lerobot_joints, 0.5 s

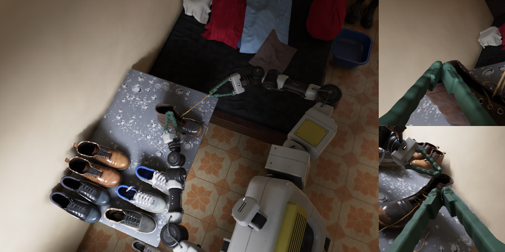R joints 110 111 -83 108 8 45 46, 550 -546 251, 73 67 -11, 56 -50 66, 0. L joints 111 -15 -86 59 10 -13 -157, 729 -382 192, 52 -85 4, -59 -40 -71, 0. Torso joints 208. Camera 352 135 1540, 17 -34 -93, -93 -38 -4
{"right_j1.pos": 110.3, "right_j2.pos": 111.2, "right_j3.pos": -83.5, "right_j4.pos": 107.9, "right_j5.pos": 7.6, "right_j6.pos": 45.1, "right_j7.pos": 45.8, "right_grip.pos": 0, "left_j1.pos": 110.5, "left_j2.pos": -15.1, "left_j3.pos": -85.6, "left_j4.pos": 59.3, "left_j5.pos": 9.8, "left_j6.pos": -12.9, "left_j7.pos": -157.5, "left_grip.pos": 0, "t1.pos": 208.0}

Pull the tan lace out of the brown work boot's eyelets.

{"right_j1.pos": 111.5, "right_j2.pos": 113.3, "right_j3.pos": -82.6, "right_j4.pos": 107.8, "right_j5.pos": 7.4, "right_j6.pos": 46.5, "right_j7.pos": 50.1, "right_grip.pos": 2, "left_j1.pos": 110.3, "left_j2.pos": -14.9, "left_j3.pos": -85.9, "left_j4.pos": 59.0, "left_j5.pos": 9.6, "left_j6.pos": -12.9, "left_j7.pos": -157.6, "left_grip.pos": 0, "t1.pos": 207.8}
